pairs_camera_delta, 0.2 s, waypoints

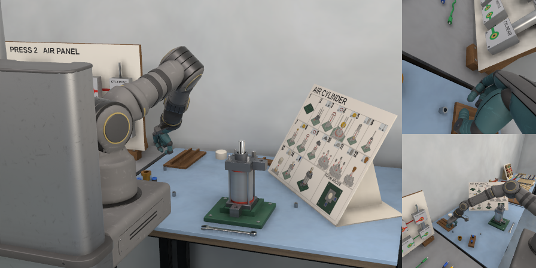R -112 61 1839, 17 92 36, -60 -20 78, 8, tips 15 25 91, 15 54 92, 5 37 62. Base. Camera 1414, -2 -96 -27

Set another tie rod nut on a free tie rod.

position x=+1 y=+24 z=+6 rotation rx=+0.1 ry=+0.0 rz=-0.1 grip=+4 thumb thumb_x=+0 thumb_y=-3 thumb_z=+0 index index_x=+0 index_y=+3 index_z=+0 middle middle_x=+0 middle_y=+0 middle_z=+0 | base forward=+0 left=+0 turn_left=+0.0
